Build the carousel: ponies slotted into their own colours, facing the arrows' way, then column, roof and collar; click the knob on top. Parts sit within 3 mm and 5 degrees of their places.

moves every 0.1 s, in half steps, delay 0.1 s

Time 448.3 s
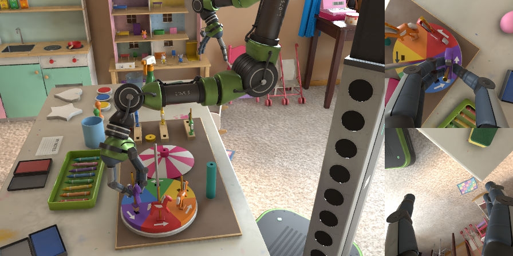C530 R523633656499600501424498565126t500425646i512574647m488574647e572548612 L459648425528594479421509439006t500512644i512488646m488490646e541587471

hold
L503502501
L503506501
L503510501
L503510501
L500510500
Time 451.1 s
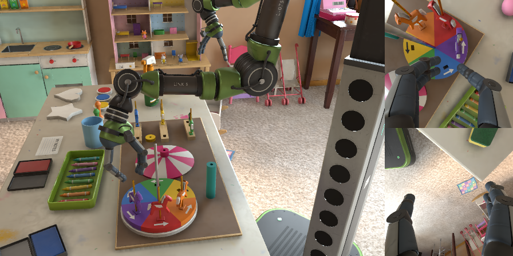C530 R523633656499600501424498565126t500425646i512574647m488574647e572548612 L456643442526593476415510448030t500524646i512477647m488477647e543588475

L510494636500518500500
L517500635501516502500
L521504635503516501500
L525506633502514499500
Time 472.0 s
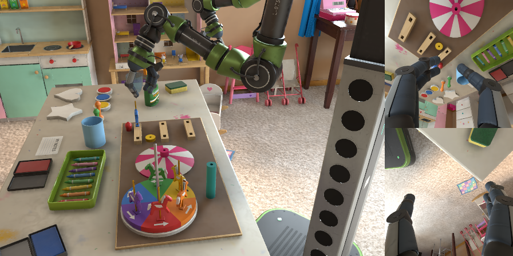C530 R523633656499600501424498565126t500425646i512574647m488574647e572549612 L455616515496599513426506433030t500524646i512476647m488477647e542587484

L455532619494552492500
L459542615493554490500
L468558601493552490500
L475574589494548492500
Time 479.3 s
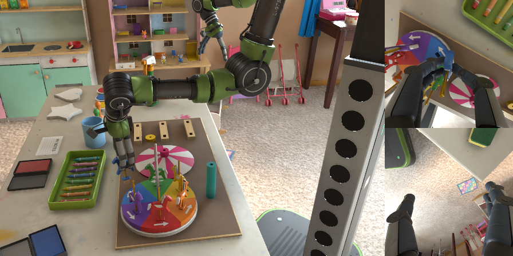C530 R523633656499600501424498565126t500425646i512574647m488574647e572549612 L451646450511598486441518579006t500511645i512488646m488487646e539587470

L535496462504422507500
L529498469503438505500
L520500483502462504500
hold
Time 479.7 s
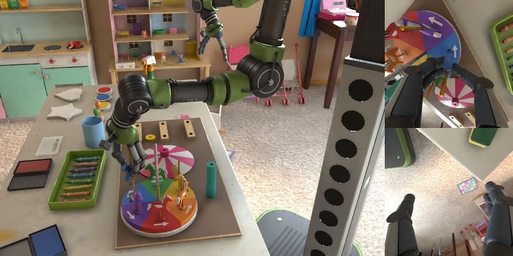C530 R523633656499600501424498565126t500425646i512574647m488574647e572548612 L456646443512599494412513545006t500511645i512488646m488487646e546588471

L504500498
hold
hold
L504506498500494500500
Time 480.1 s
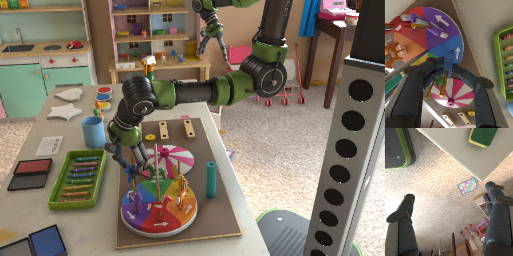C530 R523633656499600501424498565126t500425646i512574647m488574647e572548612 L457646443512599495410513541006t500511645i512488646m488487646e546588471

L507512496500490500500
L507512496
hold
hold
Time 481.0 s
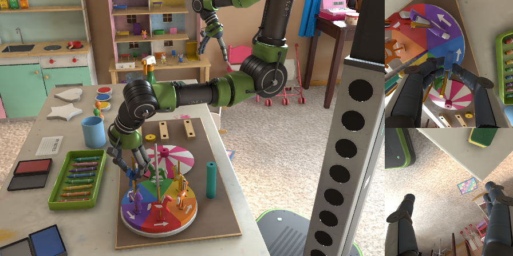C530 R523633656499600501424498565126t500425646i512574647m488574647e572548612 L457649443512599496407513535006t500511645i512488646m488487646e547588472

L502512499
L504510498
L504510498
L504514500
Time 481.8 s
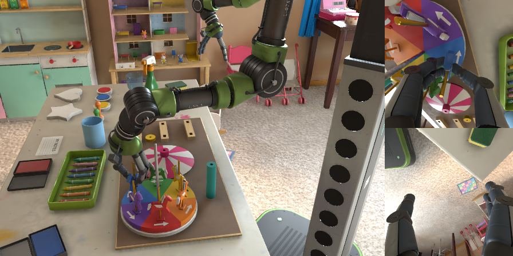C530 R523633656499600501424498565126t500425646i512574647m488574647e572548612 L457654443512599496407513534006t500511645i512488646m488487646e546588472

hold
hold
Lt500482491m500517492
hold
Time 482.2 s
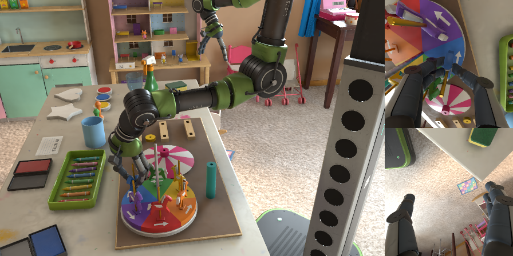C530 R523633656499600501424498565126t500425646i512574647m488574647e572548612 L457654442512599496407513534006t500511645i512488646m488487646e546588471

hold
Lt500491497i500509497m500508497
L503496501t500499500i500500501m500500501
Lt500501500i500498500m500498500
L503494501t500502500i500497500m500497500
L502486499t500503499i500497499m500497499
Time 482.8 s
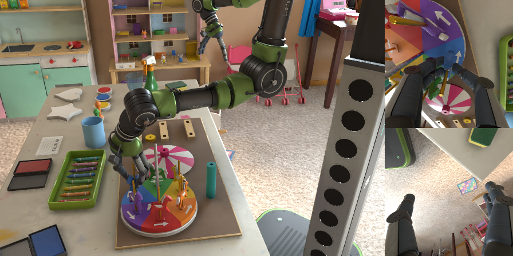C530 R523633656499600501424498565126t500425646i512574647m488574647e572548612 L457654443512599496407513534011t500513645i512486647m488485646e546588472

L503472501499500498500t500509500i500492500m500492500
L509450509497498495500t500515500i500486500m500487500
L516430519495498491500i500488500
L533412530495496489500m500493500
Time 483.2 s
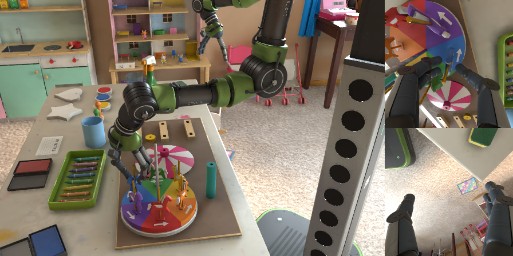C530 R523633656499600501424498565126t500425646i512574647m488574647e572548612 L458647444515599495407516533034t500526645i512475647m488474646e547588472

L548404536494496492500
L565412536496494496500
L577430528498496501500t500501500
L596456517504496507500
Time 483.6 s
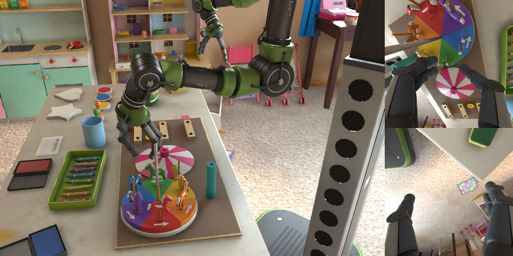C530 R523633656499600501424498565126t500425646i512574647m488574647e572548612 L468632450518598492407519530040t500529645i512472647m488472646e555589475

L608478506505498511500
L623498494507498514500
L629512489508498516500
L631520488508496516500
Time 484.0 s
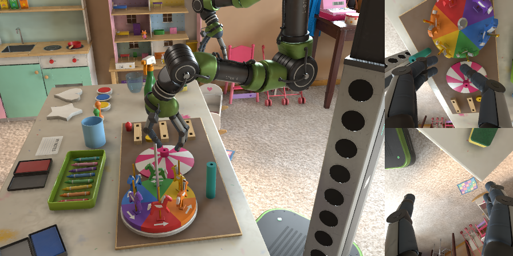C530 R523633656499600501424498565126t500425646i512574647m488574647e572548612 L487630450510599496405510529041t500529645i512472647m488472646e575587485

L623524491506496512500
L605524494503494510500
L584522498502496508500
L558520500501496506500
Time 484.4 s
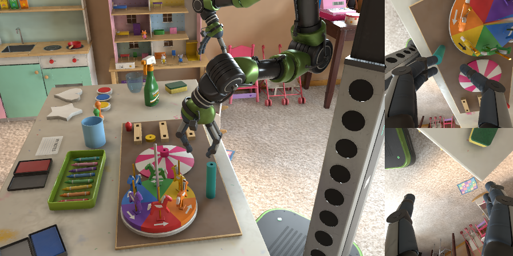C530 R524633656499600501424498565126t500425646i512574647m488574647e571548612 L506634449502600499404502527041t500529645i512472647m488472646e586580502

L538518499503498505500
L520512499502498504500
hold
hold
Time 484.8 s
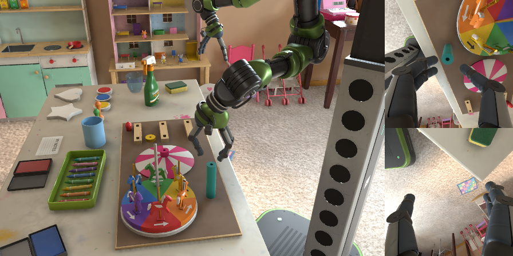C530 R523633656499600501424498565126t500425646i512574647m488574647e572548612 L511636450499600500403499526041t500529645i512472647m488472646e587578508

L501500497
hold
hold
hold
L501502497
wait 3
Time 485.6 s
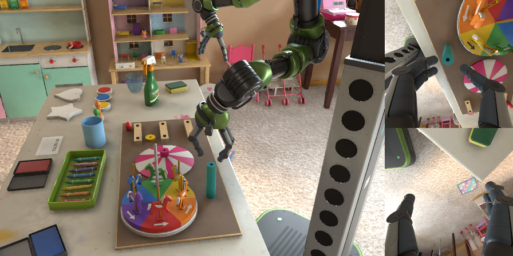C530 R524633656499600501424498565126t500425646i512574647m488574647e571548612 L511637450499600500403499525041t500529645i512472647m488472646e586578508

L501512497
L501524497
L501538497
L501542497
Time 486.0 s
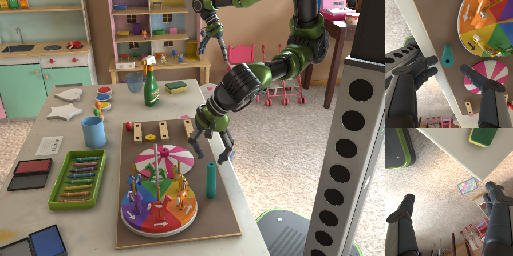C530 R524633656499600501424498565126t500425646i512574647m488574647e571548612 L511640449499600500403499525041t500529645i512472647m488472646e586578508

L502542499
L502534499
L504520498
hold
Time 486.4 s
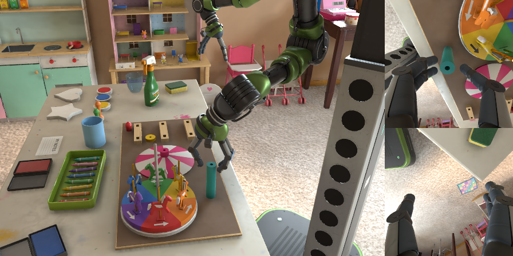C530 R523633656499600501424498565126t500425646i512574647m488574647e571548612 L511647449500600500403500525041t500529645i512472647m488472646e586579508

L501502497
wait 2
L502500499t500496500i500505500m500504500
hold
Lt500495500i500505500m500505500
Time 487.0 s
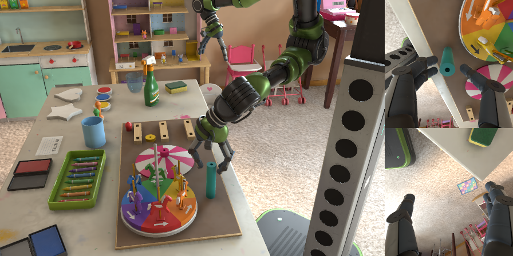C530 R524633656499600501424498565126t500425646i512574647m488574647e572548612 L511647449499600500403499525037t500528645i512474647m488473646e586579507

Lt500496500i500505500m500504500
Lt500496500i500505500m500504500
Lt500496500i500505500m500504500
Lt500496500i500505500m500504500
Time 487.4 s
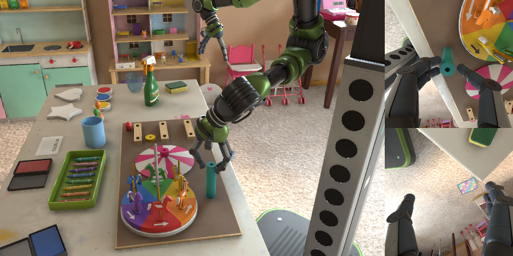C530 R524633656499600501424498565126t500425646i512574647m488574647e571548612 L511647449499600500403499525027t500523645i512479647m488478646e586579508

Lt500496500i500505500m500504500
Lt500496500i500505500m500504500
Lt500501500i500501500m500504500
Lt500495498i500505498m500503499
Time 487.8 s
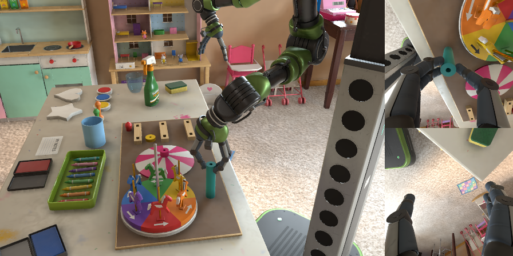C530 R524633656499600501424498565126t500425646i512574647m488574647e571548612 L511647449499600500403499525020t500520646i512483647m488482647e586579508

Lt500485494i500512495m500510496
Lt500475489i500518492m500517493
Lt500475488i500519491m500518492
L501498497i500520491m500519492
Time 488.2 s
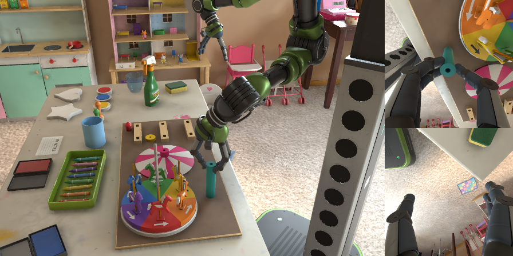C530 R524633656499600501424498565126t500425646i512574647m488574647e571548612 L511647449500600500403500525016t500517644i512485646m488483646e586579507

L501490497
L502482499
L502474499
L502470499
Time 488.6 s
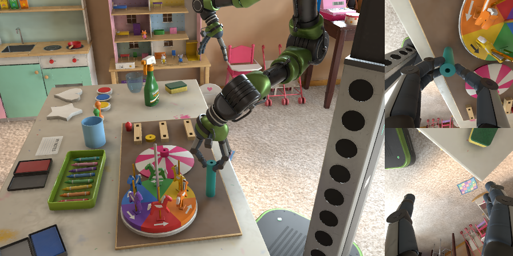C530 R524633656499600501424498565126t500425646i512574647m488574647e571548612 L511645449500600500403500526015t500517644i512485646m488483646e586579508

L499466498
L498458496
L490444494
L479426490
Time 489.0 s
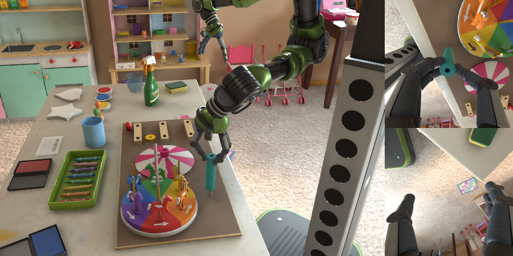C530 R524633656499600501424498565126t500425646i512574647m488574647e571548612 L510638449500600500403500525015t500517644i512485646m488483646e586579508

L463408485499500498500
L450398481
L437392478501502497500
L433390478
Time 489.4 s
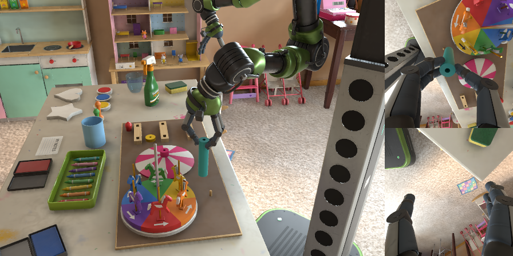C530 R524633656499600501424498565126t500425646i512574647m488574647e571548612 L502621446500600499403501526015t500517644i512485646m488483646e582583498

L431388479
L433390478501500497500
L429394475
L428402474
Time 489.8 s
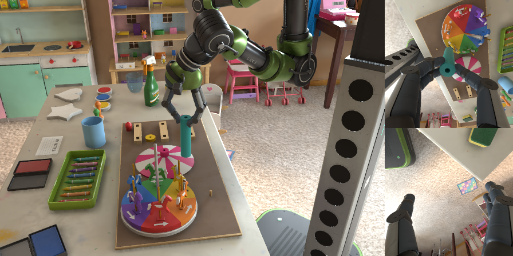C530 R523633656499600501424498565126t500425646i512574647m488574647e571548612 L490602443502600500404502526015t500517644i512485646m488483646e566588483

L429414471
L434432471
L444452473499500498500
L454470476
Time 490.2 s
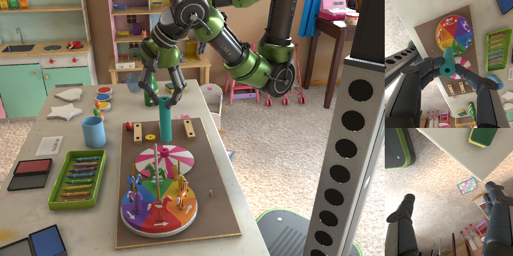C530 R523633656499600501424498565126t500425646i512574647m488574647e572548612 L478589438502600500404502526015t500517644i512485646m488483646e549588470

L470490484
L484506490498498501500
L496510496
hold
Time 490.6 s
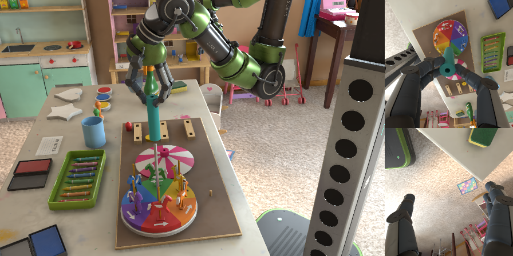C530 R523633656499600501424498565126t500425646i512574647m488574647e572548612 L473589435503600499403503525015t500517644i512485646m488483646e545588468

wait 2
L502498499
Lt500478490m500520492
hold
L503496501
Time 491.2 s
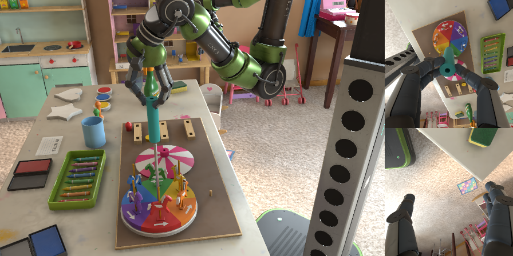C530 R523633656499600501424498565126t500425646i512574647m488574647e572548612 L473589435503600499403503525015t500517644i512485646m488483646e545588468

hold
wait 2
L502502499503500501500
L502508499
L504512498
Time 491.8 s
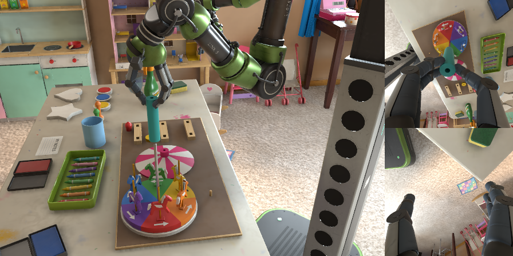C530 R523633656499600501424498565126t500425646i512574647m488574647e572548612 L473589435503600500403503525015t500517644i512485646m488483646e545588468

L504514498
L504512498
L502512499
L502512499
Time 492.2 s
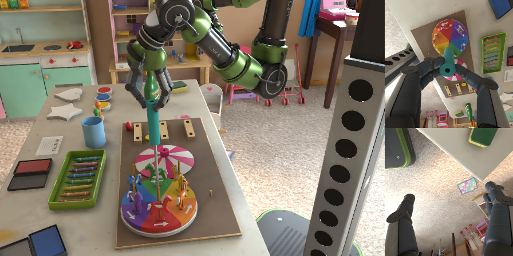C530 R523633656499600501424498565126t500425646i512574647m488574647e572548612 L473592435503600500403502525015t500517644i512485646m488483646e546588469

L503514501
L504512500
hold
hold
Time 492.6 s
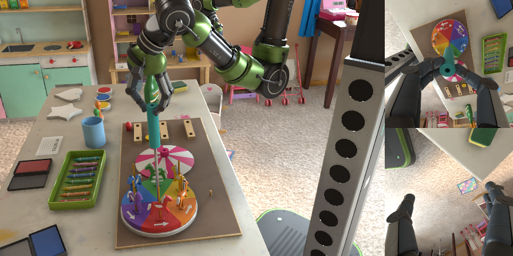C530 R523633656499600501424498565126t500425646i512574647m488574647e572548612 L473594435503600500403502525015t500517644i512485646m488483646e548588470

L502498499
hold
L502500499
L502514499
L503530501
L503548501
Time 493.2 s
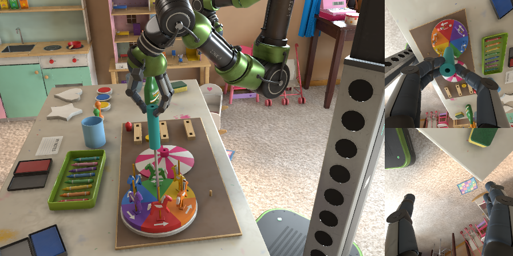C530 R523633656499600501424498565126t500425646i512574647m488574647e572548612 L473596435502600500403502525015t500517644i512485646m488483646e549588470

L504558500
L504566500
L504568498
L502570499
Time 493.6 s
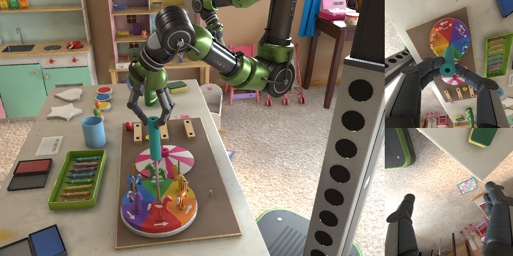C530 R523633656499600501424498565126t500425646i512574647m488574647e572548612 L474606435503600500403503525015t500517644i512485646m488483646e554589474

L502570499
L503570501
L503570501
L503570501t500479490m500521491
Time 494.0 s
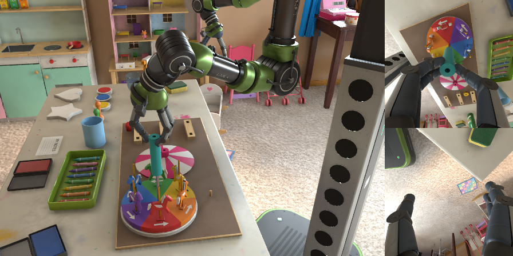C530 R523633656499600501424498565126t500425646i512574647m488574647e572548612 L473619435503600500403503525015t500517644i512485646m488483646e558589476

L502568499
L504564498
L504560498
L502552499
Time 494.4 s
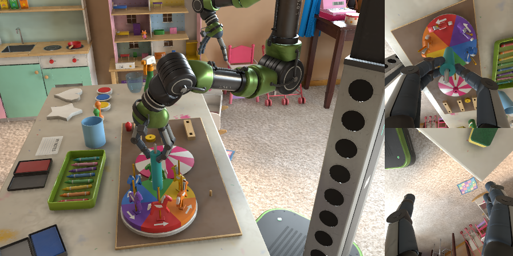C530 R523633656499600501424498565126t500425646i512574647m488574647e572548612 L474631435503600500403503525015t500517644i512485646m488483646e560589478

L502544499
L502534499
L503526501
L502514499
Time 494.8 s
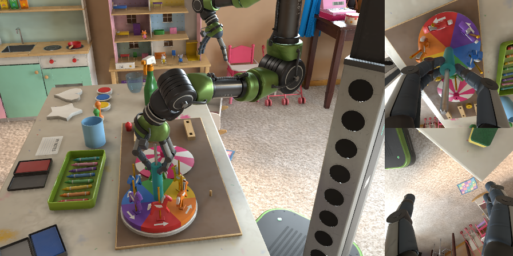C530 R523633656499600501424498565126t500425646i512574647m488574647e572548612 L474638435503600500403502525015t500517644i512485646m488483646e561589478

hold
hold
hold
L502498499t500489496i500511496m500511496
L502496499t500499500i500501500m500501500
